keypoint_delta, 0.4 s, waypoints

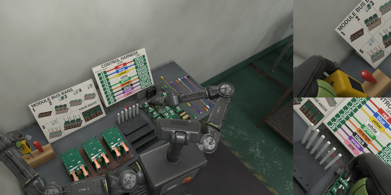R 103 1166 846, -8 100 6, -78 -10 62, 9, tips 17 30 106, 18 64 108, 6 43 74, -10 40 66, -22 39 59. L -593 1041 505, -1 100 0, 37 0 -93, 36, tips 15 -21 124, 22 -72 126, 5 -72 125, -12 -64 121, -27 -66 109. Base. Camera 1339, 4 78 63, 100 -5 0

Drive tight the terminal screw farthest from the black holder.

R500500500496500503503501498t500500500i499499500m500500500r500500500l500500499 L581492477484501511518501489t506459483i498527491m500516494r500500500l500500500 B500500500
